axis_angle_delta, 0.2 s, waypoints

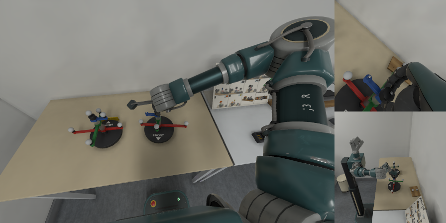R 480 -13 183, 0 0 -100, 100 8 0, 20, tips 14 28 124, 23 64 125, 6 62 125, -10 43 56, -22 42 51. Base. Head -8 52. Camera 127 -13 631, 61 -8 -79, -14 -99 0

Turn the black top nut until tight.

position: 0.0 0.0 0.0; rotation: 0.22 0.46 -0.86 0.5; gripper: 0.4; thumb: 0.0 2.8 -1.1; index: -0.1 -1.3 -0.5; middle: 0.0 -1.1 -0.5; ring: 0.0 0.0 0.0; little: 0.0 0.0 0.0
base: 0.0 0.0 0.0
head: 0.1 0.0
